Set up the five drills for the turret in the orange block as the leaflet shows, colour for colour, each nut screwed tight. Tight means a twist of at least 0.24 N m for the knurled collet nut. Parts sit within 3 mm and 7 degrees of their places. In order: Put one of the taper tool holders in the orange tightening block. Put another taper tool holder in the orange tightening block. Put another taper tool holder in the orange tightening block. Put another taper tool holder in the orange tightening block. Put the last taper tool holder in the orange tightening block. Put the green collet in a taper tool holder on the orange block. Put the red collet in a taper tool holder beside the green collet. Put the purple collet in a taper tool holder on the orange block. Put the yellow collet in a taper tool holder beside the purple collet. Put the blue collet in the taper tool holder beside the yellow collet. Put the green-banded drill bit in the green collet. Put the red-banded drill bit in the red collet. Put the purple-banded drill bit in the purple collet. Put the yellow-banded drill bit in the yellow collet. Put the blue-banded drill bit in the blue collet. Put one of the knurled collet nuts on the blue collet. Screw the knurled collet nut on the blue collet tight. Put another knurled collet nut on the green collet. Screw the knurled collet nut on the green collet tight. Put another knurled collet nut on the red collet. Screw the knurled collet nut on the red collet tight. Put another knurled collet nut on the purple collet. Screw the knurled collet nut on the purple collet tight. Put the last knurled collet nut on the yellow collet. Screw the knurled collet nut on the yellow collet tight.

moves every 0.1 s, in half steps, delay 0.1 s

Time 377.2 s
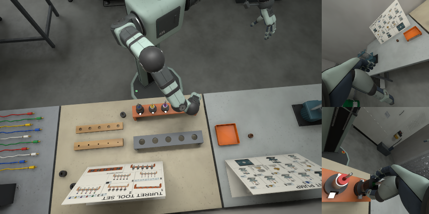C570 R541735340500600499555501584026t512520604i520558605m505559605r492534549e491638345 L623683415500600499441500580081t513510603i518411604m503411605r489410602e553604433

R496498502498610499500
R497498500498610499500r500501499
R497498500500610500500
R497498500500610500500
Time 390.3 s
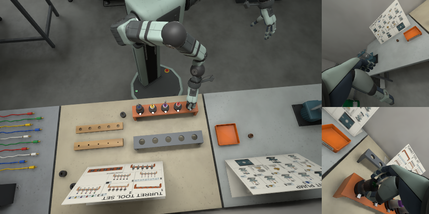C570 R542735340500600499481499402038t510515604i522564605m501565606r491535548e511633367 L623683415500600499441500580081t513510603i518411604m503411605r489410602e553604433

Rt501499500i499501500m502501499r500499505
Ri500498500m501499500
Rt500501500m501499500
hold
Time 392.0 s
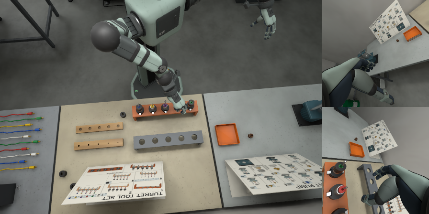C570 R518715325501600499564498423056t512505604i520573605m505573605r491534555e452617351 L623683415500600499441500580081t513510603i518411604m503411605r489410602e553604433

R407504485
R446502498
R468500504
R472500505
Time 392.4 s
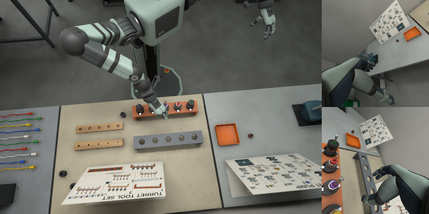C570 R498716321501600499564498423056t512505604i520573605m505573605r491534555e428624353 L622682415500600499441501580081t513510603i518411604m503411605r489410602e553604433

R469500505e460520510
R466500502e438552501
R468500504500498500500e420600491
R472500505e418650481
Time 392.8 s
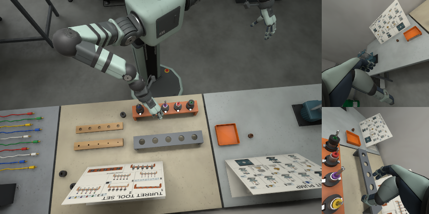C570 R491716321500600499564499423056t512505604i520573605m505573605r491534555e418629355 L623683415500600499441500580081t513510603i518411604m503411605r489410602e553604433

R465500504e433668489
R459500504499502502500e452646503
R461498508
R461498511
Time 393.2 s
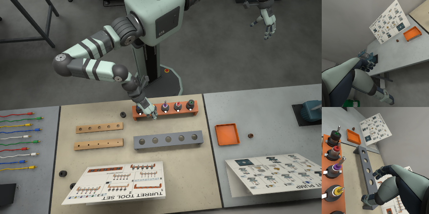C570 R484717322501600499564499424056t512505604i520573605m505573605r491534555e404661353 L622682415500600500441500580081t513510603i518411604m503411605r489410602e553604433

R463498512e486582519
R463500512e483550525
R461502511e477520533
R457502513e472514542
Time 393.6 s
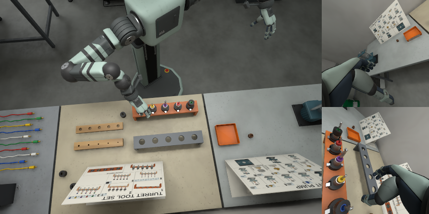C570 R477717324501600499564499423056t512505604i520573605m505573605r491534555e400679357 L622683415500600500441500580081t513510603i518411604m503411605r489410602e553604433

R442506521e463524563
R425510527e460534585
R414518531e459538605
R407540533e462536631
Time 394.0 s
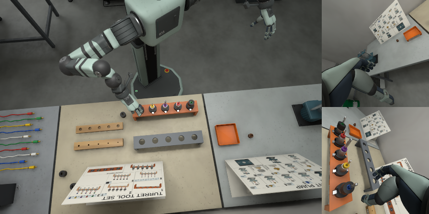C570 R464719327500600499564499423056t512505604i520573605m505573605r491534555e393685371 L622683415500600500441500580081t513510603i518411604m503411605r489410602e553604433

R404570533e466518651
R417594528e479508642
R439610521e498522608
R465618512e508524563
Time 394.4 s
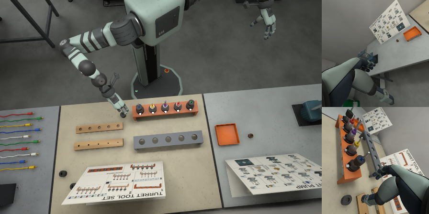C570 R445732333500600499564500423056t512505604i520573605m505573605r491534555e386690399 L622682415500600499441500580081t513510603i518411604m503411605r489410602e553604433

R483612507e504508532
R493588505e499494510
R499560504e497490497
R500528503
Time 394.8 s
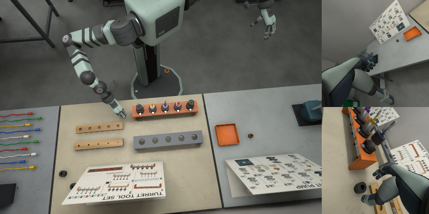C570 R440755335499600500564500423056t512505604i520573605m505573605r491534555e387692408 L622683415500600500441500580081t513510603i518411604m503411605r489410602e553604433

hold
R503498503
hold
hold
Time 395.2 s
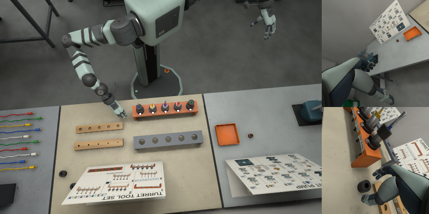C570 R440759335499600500564500423056t512505604i520573605m505573605r491534555e387691408 L622683415500600500441500580081t513510603i518411604m503411605r489410602e553604433

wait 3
R502496501
hold
hold
R500502503t501502500i500499500
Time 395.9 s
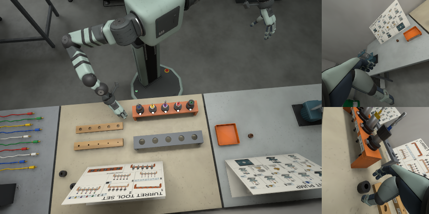C570 R440758335499600500564500423056t512505604i520573605m505573605r491534555e387691407 L622683415500600500441500580081t513510603i518411604m503411605r489410602e553604433

R502512501t501506500i500495500m500496500e498492490
R501524498502500501500t500509500i500492500m500493500e495488482
R498532499t500511500i500490500m500490500e497494482
R497532500t500511500i500489500m500489500
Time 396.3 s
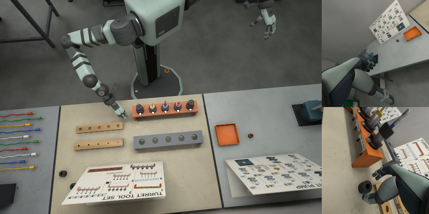C570 R441761335499600500564501423047t513510604i520569605m505570605r491534555e386690405 L622683415500600500441500580081t513510603i518411604m503411605r489410602e553604433

R499524502t500510500i500490500m500489500
R502512501t500502500i500499500m500499500
R500506503t501506498i499498499m500499499r500500499
Rt501512497i499496499m500497498r500500497
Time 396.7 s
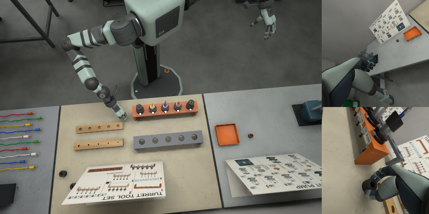C570 R440766334499600500564501423029t513518605i521560605m505560605r491534555e386691404 L622683415500600500441500580081t513510603i518411604m503411605r489410602e553604433

Rt501512497i499494499m500495498
Rt501512498i499493499m500494499
R500496503r500500498
R500476503500496500500i499493499r500500498
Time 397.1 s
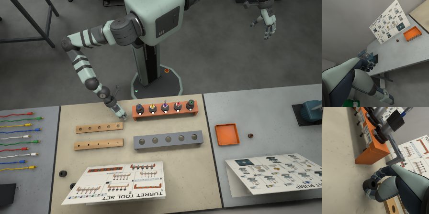C570 R440767335499600500564501423028t513520604i520560605m505560605r491534552e386691404 L622683415500600500441500580081t513510603i518411604m503411605r489410602e553604433

R500450503500488500500t500513497r500500498
R502418501500470500500m500494498r500501498e488456489
R503396503500454500500e489448479
R509380502500440500500e491444465
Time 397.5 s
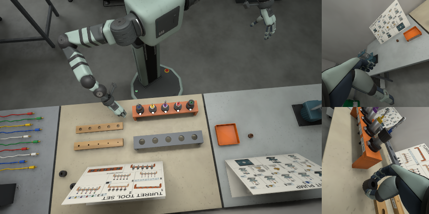C570 R440755334499600500574501433027t512520604i520559605m505560605r491534549e385686403 L622682415500600500441500580081t513510603i518411604m503411605r489410602e553604433

R516372503500430500500r500501498e495446448
R533374505500422500500e502454425
R553380507500416500500
R577396506502412501500
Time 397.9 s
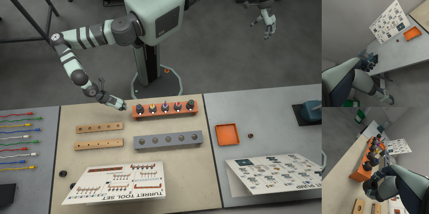C570 R445729335499600499597500478027t512520604i520559605m505560605r491535547e384675393 L622682415500600500441500580081t513510603i518411604m503411605r489410602e553604433

R598414506502408501500e550458352
R615438508502406501500
R624458510501406498500
R621472511500414500500e617480361
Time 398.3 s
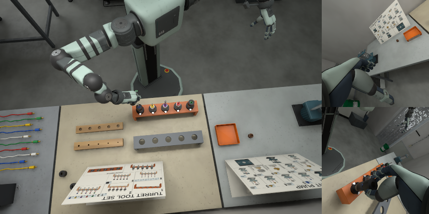C570 R466714335499600500591501542027t512520604i520559605m505560605r491535547e394668365 L622683415500600500441500580081t513510603i518411604m503411605r489410602e553604433

R611482510500422500500e623460387
R608488510500426500500e636440409
R618490511500424500500e660424425
R620494512500428500500e671418448
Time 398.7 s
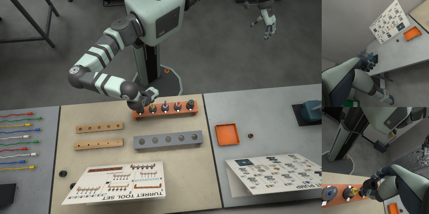C570 R490711337500600500554500584027t512520604i520559605m505560605r491535547e420660340 L622682415500600500441500580081t513510603i518411604m503411605r489410602e553604433

R610500511498438499500t502512497r500501499e663422475
R600504511498446499500e654424500
R591514508498454499500e649426522
R587526507498458499500e648440537
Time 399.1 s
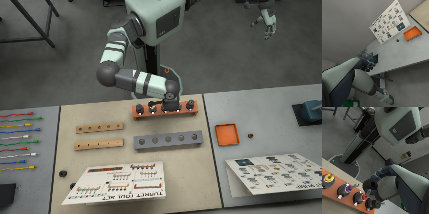C570 R513711338500600500512500599027t513520604i520559605m505560605r491536546e453644334 L623683415500600500441500580081t513510603i518411604m503411605r489410602e553604433

R564538506497472500500e610474530
R533544505498488499500e557504510
R509534502
R497516500
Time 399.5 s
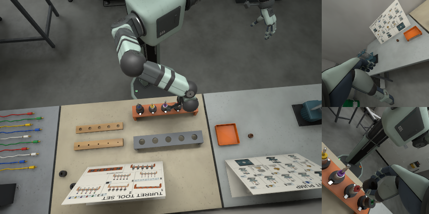C570 R524719339500600499495501600027t513520604i520559605m505560605r491536546e475636339 L623683415500600499441500580081t513510603i518411604m503411605r489410602e552604433

R496502502500500500500
hold
hold
hold
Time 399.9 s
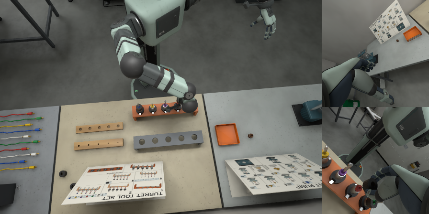C570 R524720339500600499495501600027t513520604i520559605m505560605r491536546e475637339 L622683415500600499441500580081t513510603i518411604m503411605r489410602e552604433

hold
hold
R496500502
hold
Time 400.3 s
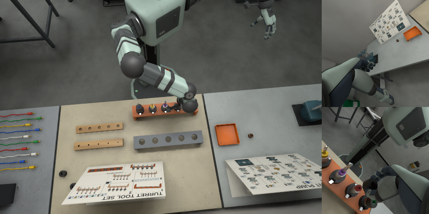C570 R524720339500600499495501600027t513520604i520559605m505560605r491536546e475637339 L623683415500600500441500580081t513510603i518411604m503411605r489410602e553604433

hold
R496514502
R494530500502500501500e511510499
R494542500e514512499
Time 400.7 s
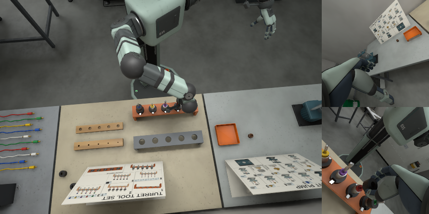C570 R524722339500600499495501600027t513520604i520559605m505560605r491536546e475638339 L623683415500600499441500580081t513510603i518411604m503411605r489410602e553604433

R497542500e515514498
R497542500e514518496
R499536502e513516498
R500524503498500499500e508510499
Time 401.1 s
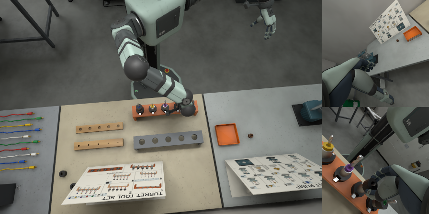C570 R523731338499600500495500600027t513520604i520559605m505560605r491536546e478641338 L623683415500600500441500580081t513510603i518411604m503411605r489410602e553604433

R497510503498504499500e501504498
R497504503498520499500e478504491
R497500503498540499500
R497500503498572499500
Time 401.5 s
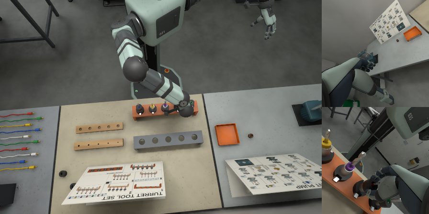C570 R523734338500600499505501600027t512519604i520559605m505560605r491536546e476642338 L623683415500600499441500580081t513510603i518411604m503411605r489410602e552604433

R497500503500598500500
R497500503501610498500
R499500502501612498500
R499500502500614500500
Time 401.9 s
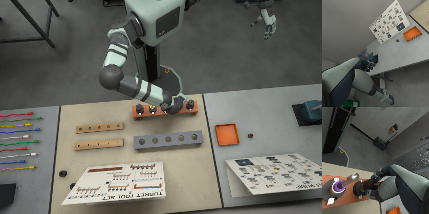C570 R523734338500600499567501574027t512519604i520559605m505560605r491536546e454648333 L622683415500600499441500580081t513510603i518411604m503411605r489410602e552604434

R500500503500612500500e424530508
R500500503500612500500
R499500502498610499500
R499500502498602499500
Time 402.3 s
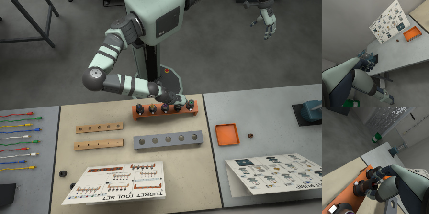C570 R523734339500600500600500503027t512519604i520559605m505560605r491536546e437653334 L622682415500600499441500580081t513510603i518411604m503411605r489410602e553604433

R500500503500596500500
R500502503500588503500e586470490
R500502503499578502500
R499500502499574502500
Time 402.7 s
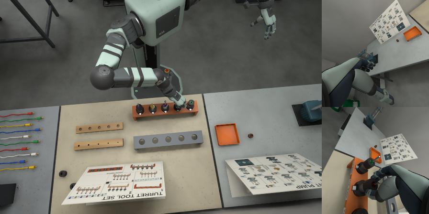C570 R523734339500600500581500441027t512520604i520559605m505560605r491536546e446649333 L622683415500600500441500580081t513510603i518411604m503411605r489410602e553604433

R499500502499566502500
R499500502499548502500
R499500502500534500500
R497500500500528500500
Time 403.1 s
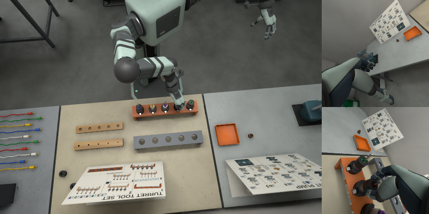C570 R524734339500600499551500414027t512520604i520559605m505560605r491536546e469641336 L623683415500600499441500580081t513510603i518411604m503411605r489410602e552604433

R497500500500526500500
R499500502499526502500
R499500502500526500500
R499500502500526500500e541490520
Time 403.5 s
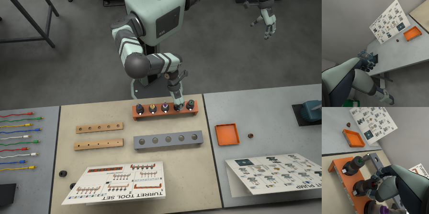C570 R524734339500600499534499406027t512520604i520559605m505560605r491536546e478639339 L623683415500600499441500580081t513510603i518411604m503411605r489410602e552604433

R497500503500528500500e546484527
R497500503500554500500e577472555
R497502503500586500500t503512497e600462586
R499500502499608502500e601470594
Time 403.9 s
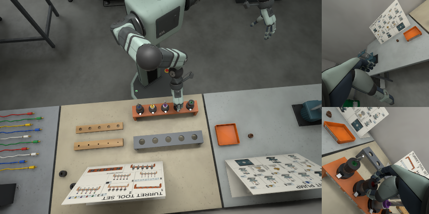C570 R524734339501600500503500400027t513520604i520559605m505560605r491536546e489635346 L622683415500600500441500580081t513510603i518411604m503411605r489410602e553604433

R499500502499612502500e577492573
R497500500500588500500e547506541
R497500500501560498500
R496500502501540498500
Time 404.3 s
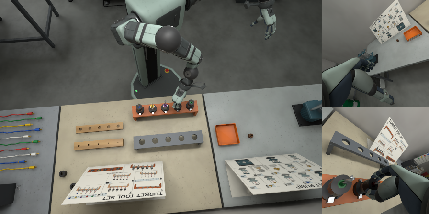C570 R524734339500600499439499421027t513520604i520559605m505560605r491536546e505632361 L623683415500600499441500580081t513510603i518411604m503411605r489410602e552604433

R496500502500536500500
R497500503500536500500
R497500500500538500500e515512508
R497500500500562500500
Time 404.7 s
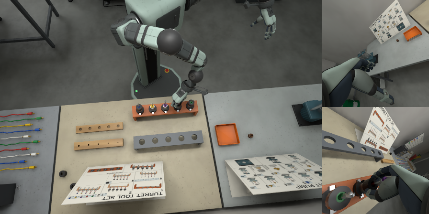C570 R524734339500600499420500440027t514520604i520559605m505560605r491536546e507635361 L623683415500600499441500580081t513510603i518411604m503411605r489410602e552604433

R497500500500590500500e518530500
R496500502500606500500t500512497m499495499e515534495
R497500500500608500500
R496500502501582498500e496526478
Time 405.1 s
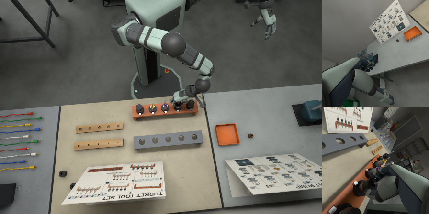C570 R524734338500600499400500501027t513520604i520559605m505560605r491536546e510639361 L623683415500600499441500580081t513510603i518411604m503411605r489410602e552604433

R496500502501546498500
R497500503500524500500
R496500505500520500500
R497500503500520500500
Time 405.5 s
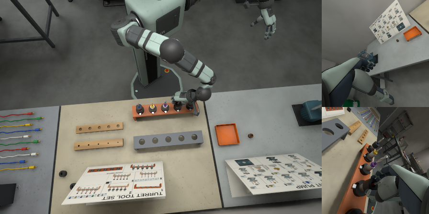C570 R524734338500600499406500535027t513520604i520559605m504560605r491536546e509643358 L623683415500600499441500580081t513510603i518411604m503411605r489410602e552604433

R497500503501520498500
R496500502500514500500
hold
hold
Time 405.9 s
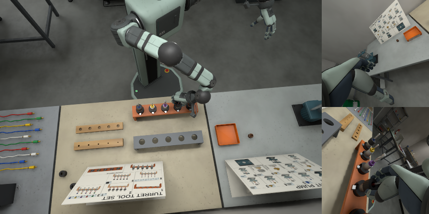C570 R523734338500600499411500545027t513519604i520559605m504560605r491536546e507644355 L623683415500600499441500580081t513510603i518411604m503411605r489410602e552604433

R497500503498504499500t501511498i500495499m500496499
R497502503501508498500t500504499i500498499m500498499
R499502502501502498500t500499500i499500500m500501500
R499500502500494500500i499501500
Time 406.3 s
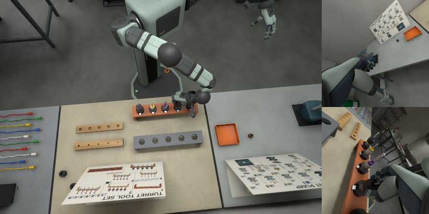C570 R523734338500600500412500548028t512519604i520559605m505560605r491536546e507645355 L623683415500600499441500580081t513510603i518411604m503411605r489410602e552604433

R499500502500488500500i500501500m500501500
R499500502500482500500t500499500i500501500m500501500e511490518
R499500502498466499500t500498500i500502500m500502500
R497498503498446499500t500497500i500503500m500502500
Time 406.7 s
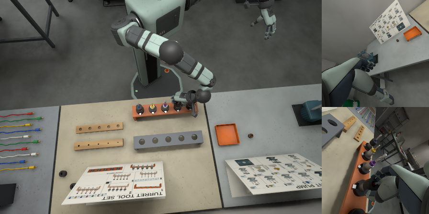C570 R524734338500600500408500539032t513517604i520561605m504562605r491536546e508644356 L623683415500600499441500580081t513510603i518411604m503411605r489410602e552604433

R497498503500420500500t500499500i500502500
R499498502500400500500r500499501
R499498502500392500500t500499500i500501500r500499504
R497498503500392500500r500499505e493462526
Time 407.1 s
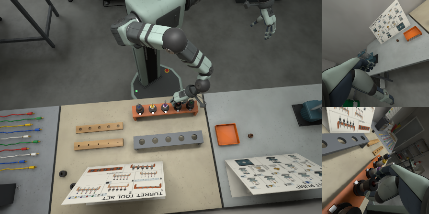C570 R524734338500600500402500479035t513516604i520564605m505563605r491536547e511637364 L623683415500600499441500580081t513510603i518411604m503411605r489410602e552604433

R497498500500392500500m501501500r500500505
R497500500500392500500r500499504e476468497
R499500502498392499500r500499504
R499498502500392497500e465470488
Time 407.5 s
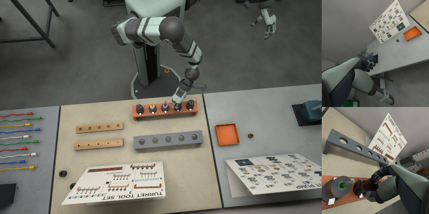C570 R524734339500600500446500416037t512515604i520564605m505564605r491535553e509629368 L623683415500600499441500580081t513510603i518411604m503411605r489410602e552604433

R499498502501392498500
R499498502500392500500
R497498500498402499500
R496500499500412497500e435480462
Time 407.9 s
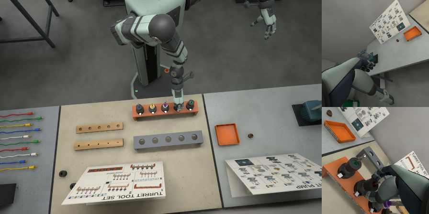C570 R524734339500600500520500402037t512515604i520564605m505564605r491534555e500623365 L623683415500600499441500580081t513510603i518411604m503411605r489410602e553604433

R496500499501418498500e436480470
R497498500500422500500
R499496502500424500500e398508437
R498498499498424499500
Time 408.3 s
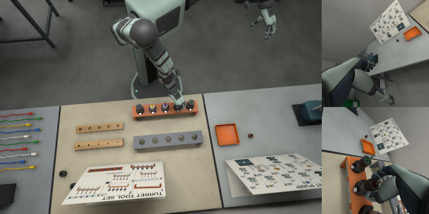C570 R524734339500600499570500429037t512515604i520564605m505564605r491534555e486619357 L623683415500600499441500580081t513510603i518411604m503411605r489410602e553604433

R498498499498418499500
R497500500500412500500
R499498502500402500500
R499498502500396500500
